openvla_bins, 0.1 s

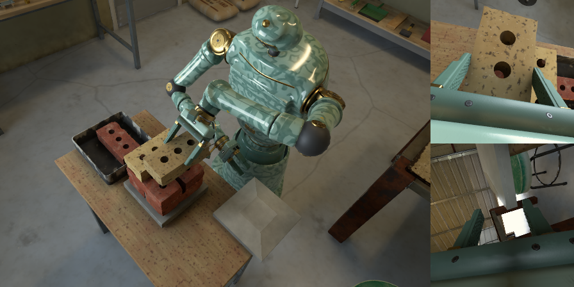R 114 105 1213, 60 77 -21, -28 45 85, 61. L -113 23 917, -58 79 22, -68 -61 41, 92. Base. Camera 1762, 9 -62 -78

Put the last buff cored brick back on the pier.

128 128 128 128 128 128 141 126 131 133 128 127 127 189 128 128 128
